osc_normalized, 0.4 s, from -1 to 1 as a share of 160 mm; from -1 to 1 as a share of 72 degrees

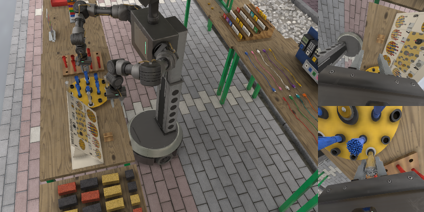R 478 -264 929, 1 0 -100, 91 -42 1, 26. L 418 320 1124, 0 0 -100, 98 -19 0, 42. Base. Camera 703 1363 2343, -31 -58 -75, -90 43 4

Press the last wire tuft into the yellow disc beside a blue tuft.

[-0.002, 0.002, 0.028, 0.000, 0.000, 0.000, 0.76, 0.000, 0.000, 0.000, 0.000, 0.000, 0.000, 0.24, 0.000, 0.000, 0.000]
